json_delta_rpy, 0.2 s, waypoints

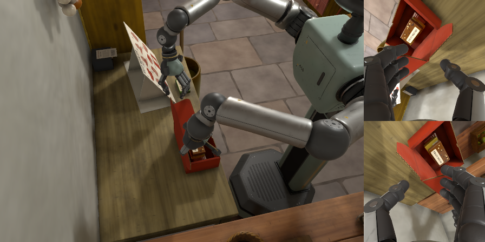R 637 -125 1106, -5 36 -93, -84 49 23, 53, tips 0 -36 145, 23 35 146, 0 35 147, -23 35 146. L 628 135 1106, -3 -36 -93, 82 52 -23, 54, tips 0 37 145, 23 -35 147, 0 -35 147, -23 -35 147. Base. Camera 797 666 1961, -14 -59 -79, -97 22 1

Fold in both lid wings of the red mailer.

{"right": {"position": {"x": 3.0, "y": 0.1, "z": -3.5}, "rotation": {"roll": 0.0, "pitch": 0.1, "yaw": 0.0}, "grip": 0.43, "thumb": {"thumb_x": 0.0, "thumb_y": -0.4, "thumb_z": 0.1}, "index": {"index_x": 0.0, "index_y": -0.5, "index_z": 0.0}, "middle": {"middle_x": 0.0, "middle_y": 0.5, "middle_z": 0.1}, "ring": {"ring_x": 0.0, "ring_y": 0.3, "ring_z": 0.0}}, "left": {"position": {"x": 3.6, "y": -0.3, "z": -3.5}, "rotation": {"roll": -0.3, "pitch": 0.5, "yaw": 0.4}, "thumb": {"thumb_x": 0.0, "thumb_y": 0.2, "thumb_z": -0.3}, "index": {"index_x": 0.0, "index_y": 0.8, "index_z": -0.4}, "middle": {"middle_x": 0.0, "middle_y": 0.1, "middle_z": 0.1}, "ring": {"ring_x": 0.0, "ring_y": 0.5, "ring_z": -0.1}}, "base": {"forward": 0.0, "left": 0.3, "turn_left": 0.0}}
